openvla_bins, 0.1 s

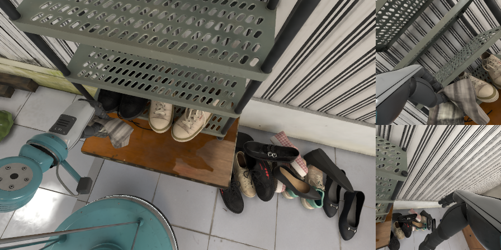R 180 -23 82, -4 36 93, 85 -47 22, 96, tips 15 -12 123, 21 106 124, 4 106 125. L -216 -16 469, 6 -4 100, -22 97 5, 2, tips 16 -34 125, 22 -51 126, 9 -51 126. Camera 997, 4 -36 -93

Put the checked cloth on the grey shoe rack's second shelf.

128 128 128 128 128 128 255 128 128 128 128 128 128 128 128 128 129 123 125 138 130 128 0 128 128 128 128 128 128 128 128 128
